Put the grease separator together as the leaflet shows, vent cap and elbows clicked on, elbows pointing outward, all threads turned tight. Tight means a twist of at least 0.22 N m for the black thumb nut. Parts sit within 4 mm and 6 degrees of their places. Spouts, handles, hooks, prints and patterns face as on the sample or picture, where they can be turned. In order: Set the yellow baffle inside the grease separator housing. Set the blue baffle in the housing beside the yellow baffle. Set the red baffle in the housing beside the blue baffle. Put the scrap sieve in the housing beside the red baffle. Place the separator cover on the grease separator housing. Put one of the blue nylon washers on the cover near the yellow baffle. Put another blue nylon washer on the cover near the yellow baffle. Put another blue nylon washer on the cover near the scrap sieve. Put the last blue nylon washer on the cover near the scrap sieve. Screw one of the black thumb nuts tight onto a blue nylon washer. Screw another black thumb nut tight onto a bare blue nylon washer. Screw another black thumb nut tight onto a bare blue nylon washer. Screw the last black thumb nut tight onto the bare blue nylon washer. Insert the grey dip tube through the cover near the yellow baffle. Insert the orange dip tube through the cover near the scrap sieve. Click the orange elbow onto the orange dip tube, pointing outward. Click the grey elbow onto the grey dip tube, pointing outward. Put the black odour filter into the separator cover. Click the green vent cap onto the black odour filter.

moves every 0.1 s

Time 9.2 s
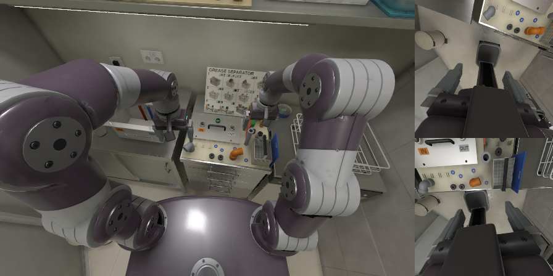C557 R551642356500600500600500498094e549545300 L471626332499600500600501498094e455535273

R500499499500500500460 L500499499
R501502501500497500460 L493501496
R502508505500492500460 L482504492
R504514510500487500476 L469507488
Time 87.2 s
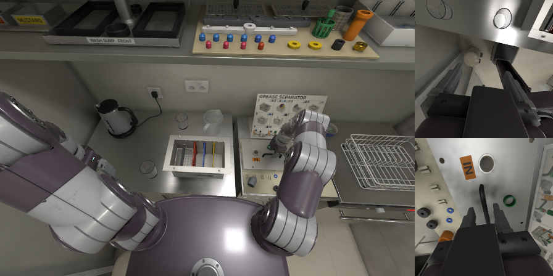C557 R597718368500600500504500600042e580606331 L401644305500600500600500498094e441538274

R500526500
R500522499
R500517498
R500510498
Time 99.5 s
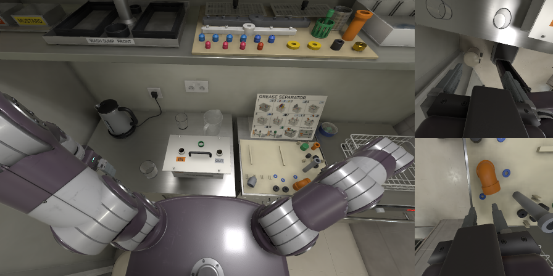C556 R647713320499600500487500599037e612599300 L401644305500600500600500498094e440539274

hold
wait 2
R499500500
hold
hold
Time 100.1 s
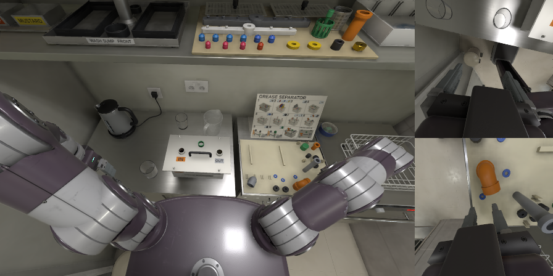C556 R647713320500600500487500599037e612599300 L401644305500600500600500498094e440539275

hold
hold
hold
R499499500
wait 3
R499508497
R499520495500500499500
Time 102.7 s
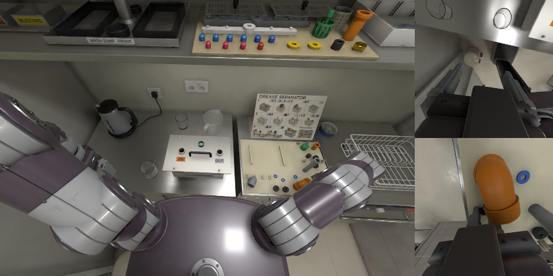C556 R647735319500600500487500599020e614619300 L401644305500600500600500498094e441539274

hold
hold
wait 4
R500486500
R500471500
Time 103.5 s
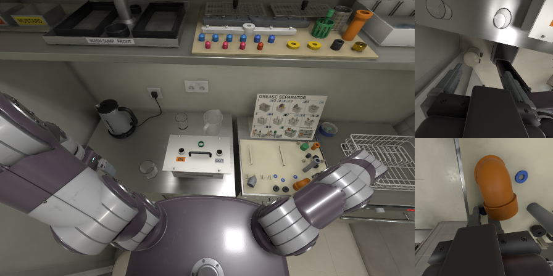C556 R646733319500600500487500599020e614617300 L401644305500600500600500498094e440539274

R499456500
R498448500
R494444502
R488446504
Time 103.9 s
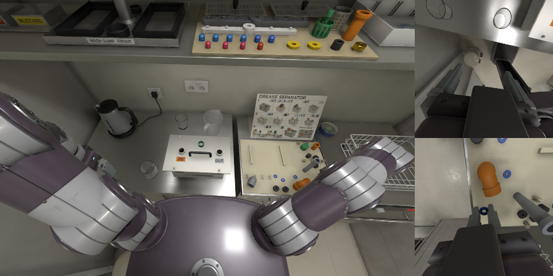C556 R645711320501600500487500599020e612599300 L401644305500600500600500498094e440539275

R478451509
R467458513
R459466516
R455472519
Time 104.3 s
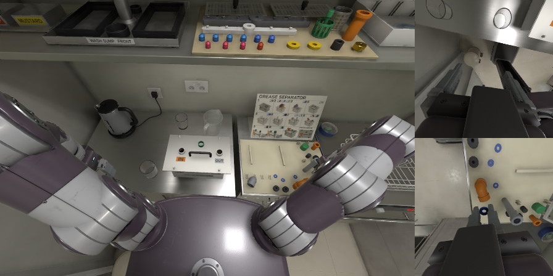C556 R632694325501600500487500599020e602581302 L401644305500600500600500498094e441539275

R452478520
R450481520
R449484520
R450486521
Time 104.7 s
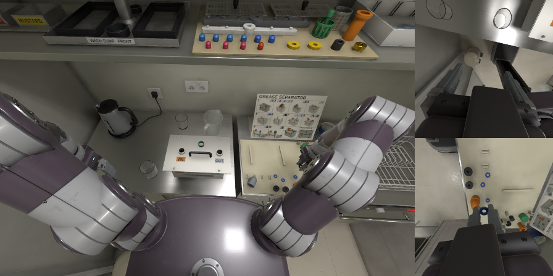C556 R611687334501600500487500599020e589571307 L401644305500600500600500498094e441539274

R449487521
R449487520
R449487521
R450487521
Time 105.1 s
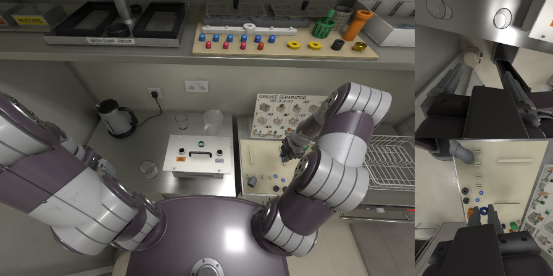C556 R591682343501600500487500599020e575566311 L401644305500600500600500498094e441538274

R449487521
R449487520
R449487521
R449487521
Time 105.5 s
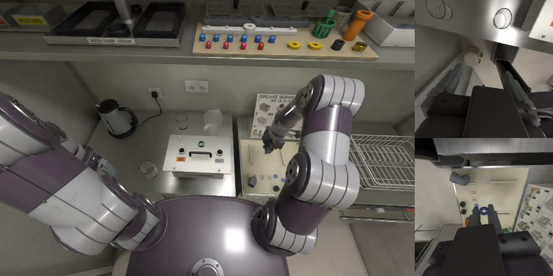C556 R570677352501600500487500599020e562562314 L401644305500600500600500498094e441538274

R449488521
R449488521
R449487521
R450487521
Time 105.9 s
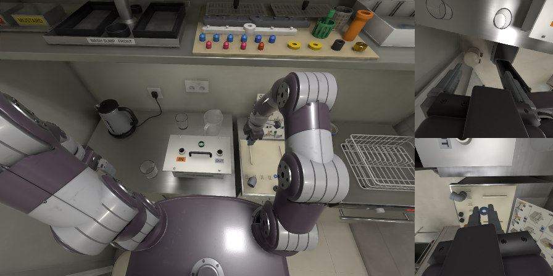C557 R549672360501600500487500599020e549561316 L401644305500600500600500498094e441538274

R450487521
R449488521
R449490521
R450494521
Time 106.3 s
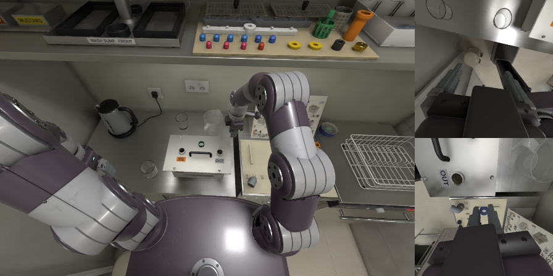C557 R528668369501600500487500599020e538563319 L401644305500600500600500498094e441539274

R455504519
R464515514
R479523508
R492524503
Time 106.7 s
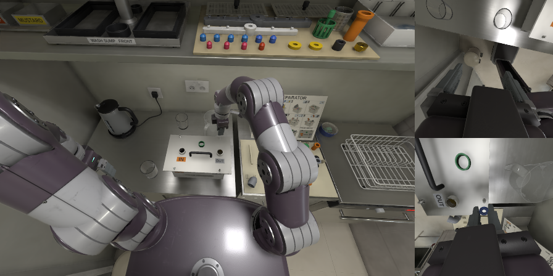C557 R516673374501600500487500599020e530571323 L401644305500600500600500498094e442538274

R499516500
R501506499
hold
hold
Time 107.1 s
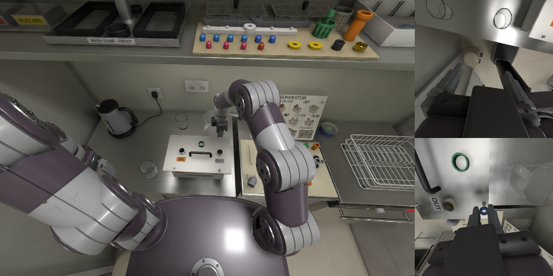C557 R515677375500600500487500599020e529574325 L401644305500600500600500498094e441539274

hold
hold
hold
R502499499
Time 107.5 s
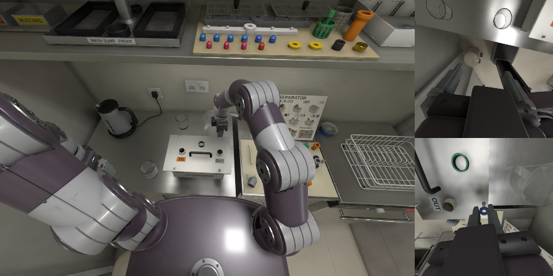C557 R515677375500600500487500599020e530574325 L401644305500600500600500498094e441539274

hold
hold
hold
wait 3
R502507498
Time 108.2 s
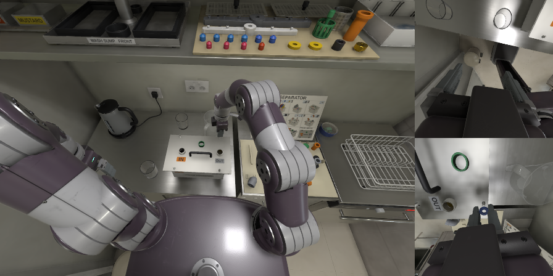C557 R515677375500600500487500599020e530574325 L401644305500600500600500498094e441539274

R502515498
R502517498
R502513499
R501509499
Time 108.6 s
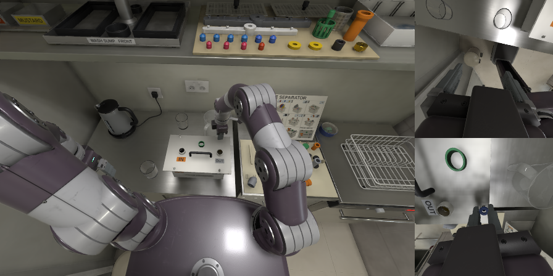C557 R516683375500600500487500599020e529578327 L401644305500600500600500498094e441539274

R501507498
hold
hold
hold
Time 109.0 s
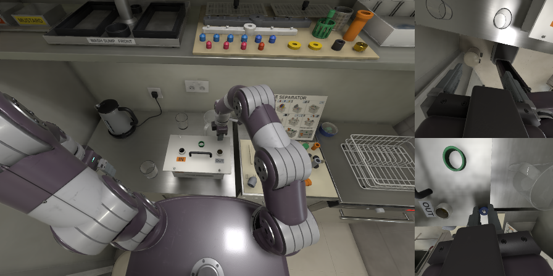C557 R516686375500600500487500599020e529579328 L401644305500600500600500498094e441539274

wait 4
R501499498
hold
hold
R501505498
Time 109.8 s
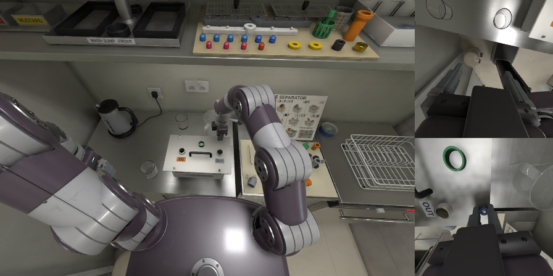C557 R516685374500600500487500599020e529579327 L401644305500600500600500498094e441538274

R501510498
R500508498
R500503498
hold
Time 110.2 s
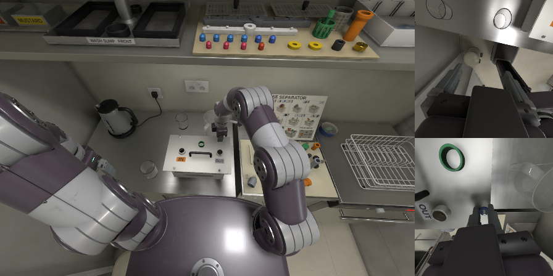C557 R516688374500600500487500599020e529580328 L401644305500600500600500498094e441538274

hold
R501500498500500500511
hold
hold
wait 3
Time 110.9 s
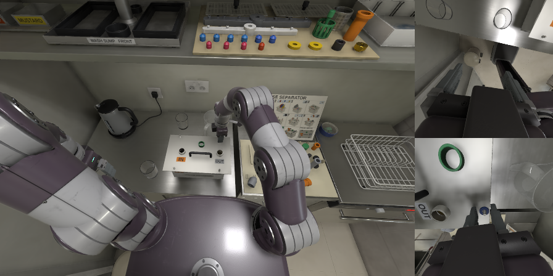C557 R516688374500600500487500599031e529580328 L401644305500600500600500498094e441539274

R501486498500500500505
R502470498500502500500
R506459498500507500500
R511458496500512500500
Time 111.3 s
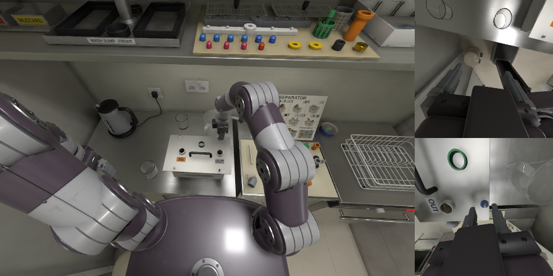C557 R517678374500600500491500600036e530573325 L401644305501600500600499498094e441538274

R515466495500516500500
R517477495499519500500
R517488494499520500500
R517495494500520500500
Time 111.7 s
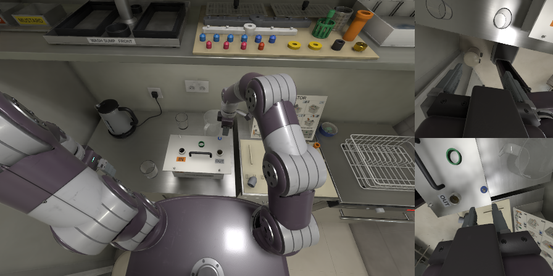C556 R523668372500600500517500599036e535566321 L401644305500600500600500498094e441539274

R517499494500520500500
R518501493500520500500
R517502493500520500500
R517503493500520500500
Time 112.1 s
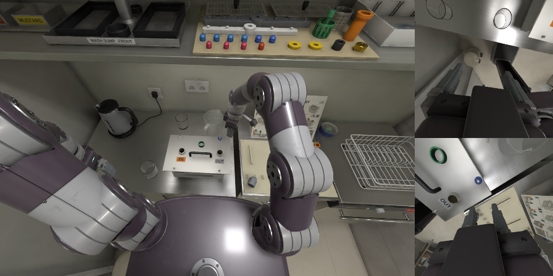C557 R530668370500600500545500589036e538564319 L401644305501600500600499498094e441539274

R517504493500520500500
R517504493500520499500
R517504493500519499500
R517504494500519500500
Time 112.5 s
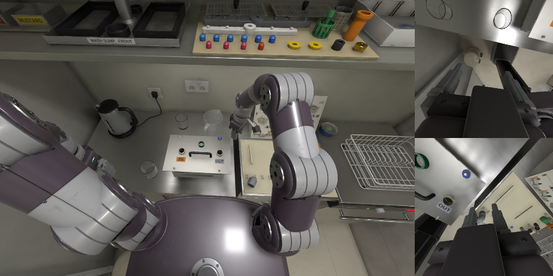C557 R537671367500600500569500573036e542564319 L401644305500600500600500498094e441539274

R517504494500520500500
R517504493500520500500
R517504493500520500500
R517504493500520500500
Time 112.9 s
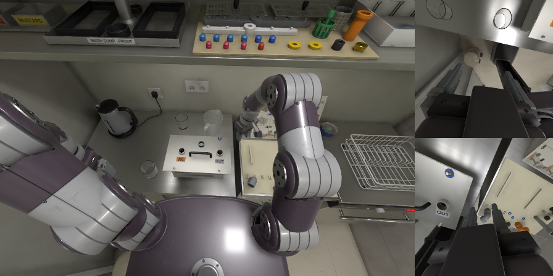C557 R544673365500600500587500550036e546564319 L401644305500600500600500498094e441539274

R517503493500520500500
R517503493500520500500
R517504494500519500500
R517504494500520500500
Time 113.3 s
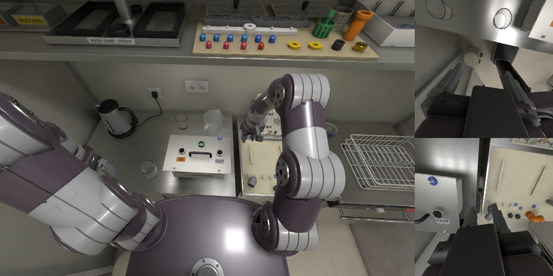C557 R551674363500600500597500522036e550564319 L401644305500600500600500498094e441539274

R516504493500520499500
R516504493500520499500
R516504493500519500500
R517504493500519500500
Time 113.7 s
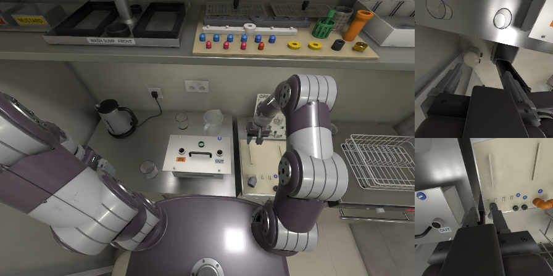C557 R557677361500600500600500493036e553564318 L401644305500600500600500498094e441539274

R517504493500520500500
R517504494500520500500
R517504494500520500500
R516504493500520500500
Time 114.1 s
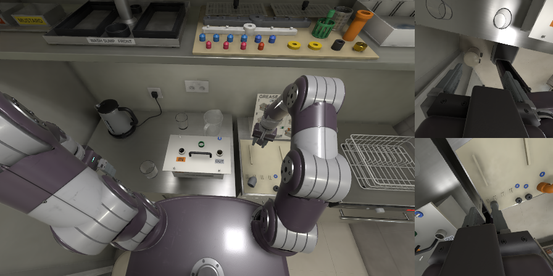C557 R564679359500600500594500465036e558565318 L401644305500600500600500498094e441539274

R516504493500519499500
R516503493500519499500
R517503493500520500500
R517504494500520500500
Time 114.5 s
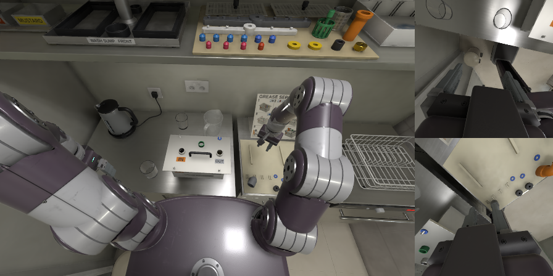C557 R571680356500600500580500439036e562566318 L401644305500600500600500498094e441539274

R517504494500520500500
R517504494500520500500
R516504494500520500500
R516504493500520499500
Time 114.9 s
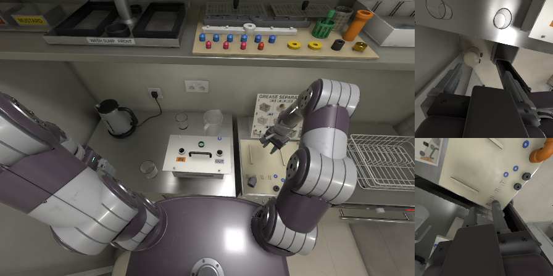C557 R577682354499600500561500421036e566568318 L401644305500600500600500498094e441539274

R516504493500519499500
R516504493500519500500
R516504494500520500500
R517503494500520499500
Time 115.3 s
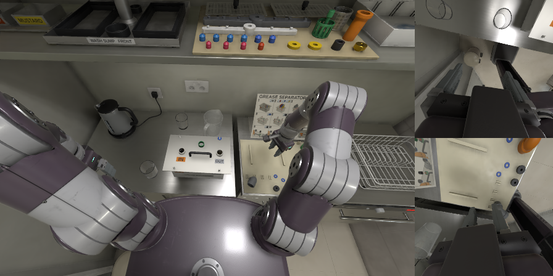C557 R584684352499600500537500407036e571569317 L401644305500600500600500498094e441539274

R517504493500520499500
R516504493500520500500
R516504494500520500500
R516504494500520500500
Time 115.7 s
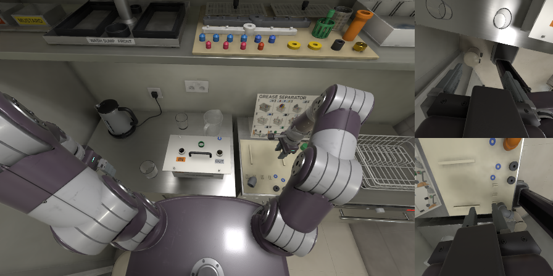C557 R592687349500600499504499400036e575571316 L401644305500600500600500498094e441539274

R516504494500519499500
R516504493500519499500
R516504493500520500500
R516503494500520500500
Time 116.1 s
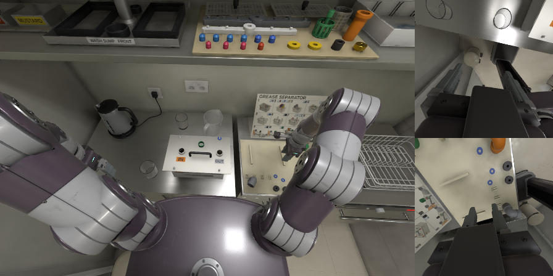C557 R598688347500600499479499402036e580573315 L401644305500600500600500498094e441539274

R516503494500520500500
R516504494500520499500
R516504494500520499500
R516504494500520499500
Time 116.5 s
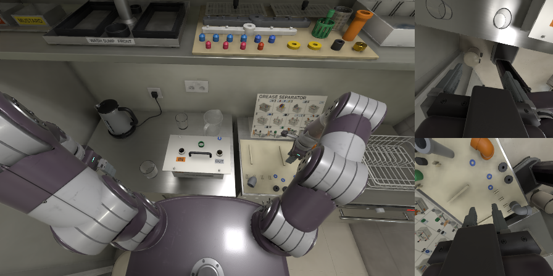C557 R605690345500600499448499414036e584575314 L401644305500600500600500498094e441539274

R516504493500520500500
R516504493500519500500
R516503494500519500500
R516504494500520499500
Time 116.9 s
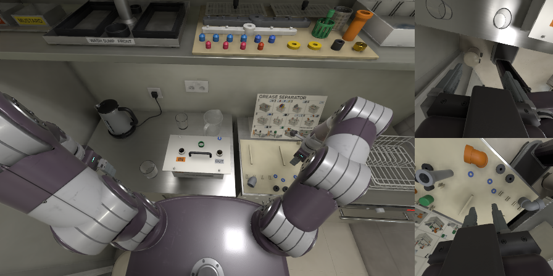C556 R612693343499600499426499433036e589578313 L401644305500600500600500498094e441539274

R516504494500520499500
R516504494500520499500
R516504493500520500500
R516503494500519500500
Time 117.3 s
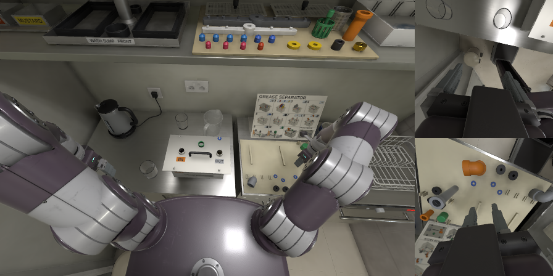C557 R619695340500600499410499457036e593580312 L401644305500600500600500498094e441539274

R515504494500519500500
R516504494500520499500
R516507493500520499500
R516511494500519499500
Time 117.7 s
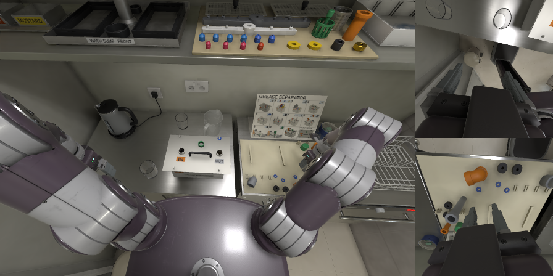C556 R626697338499600499401499485036e597584310 L401644305500600500600500498094e441539274

R513521494500516500500
R510529496500513500500
R505532497500508499500
R501529499
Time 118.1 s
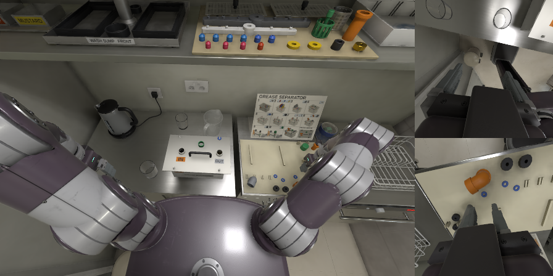C556 R631708337499600499400499504036e602594311 L401644305500600500600500498094e440539274

R499517499
R499506499
hold
hold
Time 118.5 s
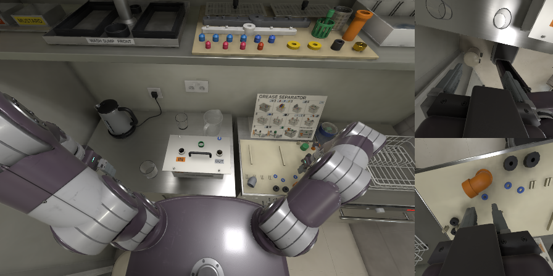C557 R631713336500600499400500504036e602598311 L401644305500600500600500498094e440539274

hold
hold
R499499500
R498499500
R498499500
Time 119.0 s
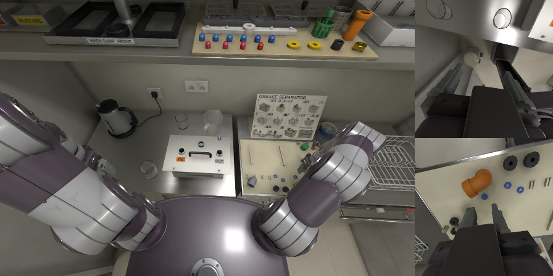C557 R631713337500600499400500504036e602598311 L401644305500600500600500498094e440539274

hold
hold
hold
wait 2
R499501499501505500500
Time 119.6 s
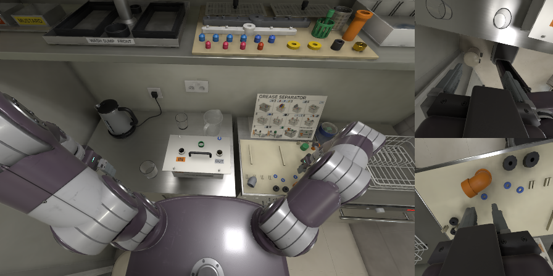C556 R630713337500600499400500505036e602598312 L401644305500600500600500498094e441539274

R499504500501509500500
R499506500501511500500
R499508500500510500500
R499517499500507500500
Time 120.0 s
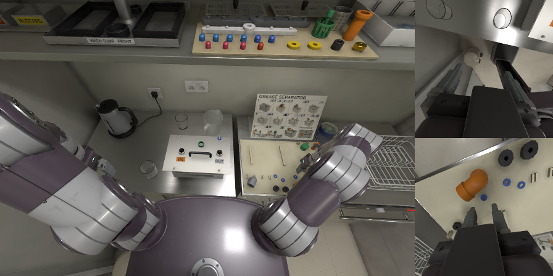C556 R630717337499600500402500520036e602600312 L401644305500600500600500498094e441539274

R499527499500504500500
R499533499
R499534499
R499529499
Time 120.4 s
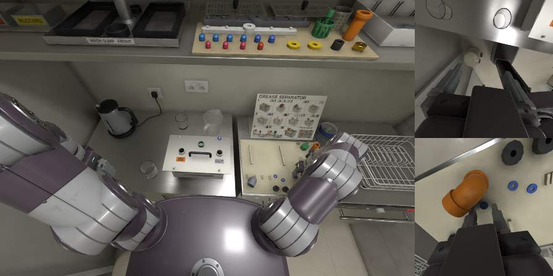C557 R630731337499600500402499522036e604612313 L401644305500600500600500498094e440539274

R499522499
R500511499
R499503499
hold
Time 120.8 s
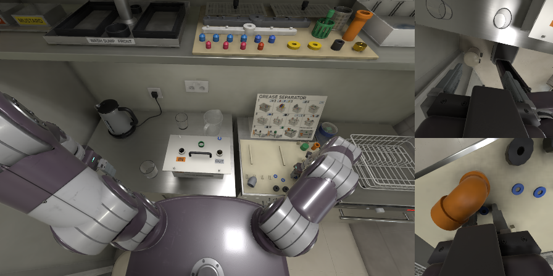C556 R630735337500600500402500522036e604618313 L401644305500600500600500498094e441539275

hold
hold
R500500499500500500464
hold
hold
